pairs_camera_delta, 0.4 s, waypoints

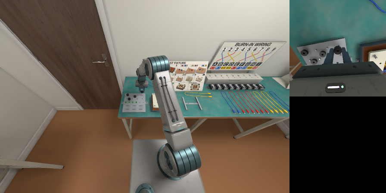R -27 -54 945, 0 63 78, 99 9 -6, 26. Base. Camera 1572, 0 -63 -78

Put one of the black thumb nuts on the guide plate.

position x=+73 y=-9 z=-52 rotation rx=-0.1 ry=-2.3 rz=-3.6 grip=-8
